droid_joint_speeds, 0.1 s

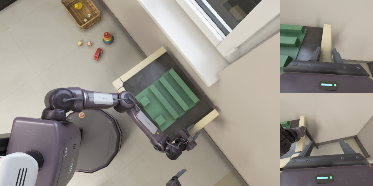R joints 68 43 -77 90 -31 -16 -98, 680 -75 126, 66 47 -58, 58 -81 0, 90. L joints 52 12 -71 57 24 -80 -106, 717 180 32, 60 58 -54, 69 -72 -1, 41. Torso joints 609. Base. Camera 409 169 1193, -2 15 -99, 99 12 0

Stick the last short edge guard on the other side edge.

[0.00, 0.00, 0.00, 0.00, 0.00, 0.00, 0.00, 0.18, -0.02, 0.04, 0.00, 0.04, 0.01, 0.00, 0.00, 0.75, 0.000, 0.000, 0.000, 0.00]
